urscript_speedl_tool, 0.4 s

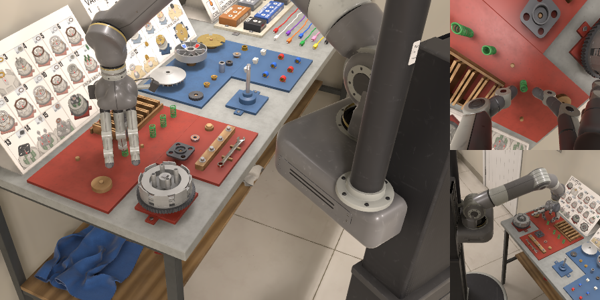R -253 795 1071, 1 100 -6, 16 -6 -98, 29, tips 0 -27 176, 30 125 157, 0 25 178, -30 124 157. Base. Camera 862, 0 61 79, 100 -1 0

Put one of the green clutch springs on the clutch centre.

speedl(in_tool([-0.001, -0.003, 0.037, 0.00, 0.00, 0.00]), a=5)
rq_move(223)
set_thumb([0.000, 0.015, 0.000])
set_index([0.000, 0.000, 0.000])
set_middle([0.000, -0.015, 0.000])
set_ring([0.000, 0.000, 0.000])
set_base([0.000, 0.000, 0.000])
